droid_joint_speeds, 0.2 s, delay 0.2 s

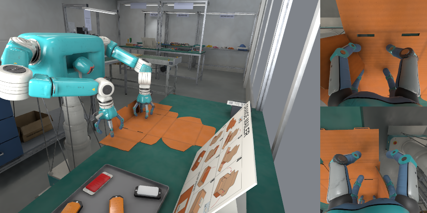R joints 64 54 -72 105 80 -74 -71, 439 -197 36, 1 14 -99, -70 71 10, 76, tips 0 -44 123, 45 0 123, 0 45 123, -45 0 123. L joints 64 25 -64 82 67 -90 -70, 472 78 15, 0 -1 -100, 71 70 -1, 76, tips 0 45 123, 45 0 123, 0 -45 123, -43 0 123. Torso joints 414. Base. Camera 933 -836 475, -34 86 -37, 92 39 5

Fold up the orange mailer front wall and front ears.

[0.15, -0.39, 0.00, -0.52, 0.03, -0.06, -0.13, 0.40, 0.000, 0.000, 0.000, 0.000, 0.000, 0.000, 0.000, 0.000, 0.000, 0.000, 0.000, 0.000, 0.00, 0.00, 0.00, 0.00, 0.00, 0.00, 0.00, 0.40, 0.000, 0.000, 0.000, 0.000, 0.000, 0.000, 0.000, 0.000, 0.000, -0.005, 0.000, 0.000, 0.000, 0.000, 0.000, 0.00]
